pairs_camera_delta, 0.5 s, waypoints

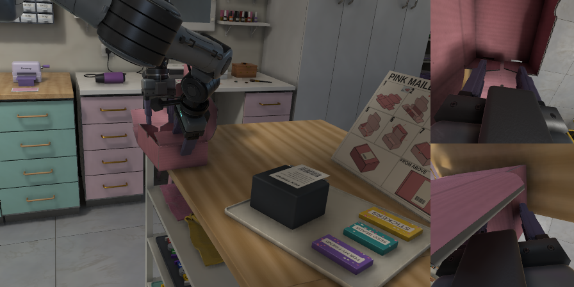R -87 -8 1039, -26 61 75, 33 79 -52, 62. L -168 -73 1204, 2 98 21, -94 9 -34, 57. Base. Camera 1276, 6 -94 -33

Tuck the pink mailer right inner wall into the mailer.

R: position x=+4 y=+14 z=+15 rotation rx=-9.1 ry=+6.8 rz=-14.4 grip=-8 | L: position x=-2 y=+6 z=+3 rotation rx=-0.2 ry=-0.4 rz=+0.5 grip=+1 | base forward=+0 left=+0 turn_left=+0.0
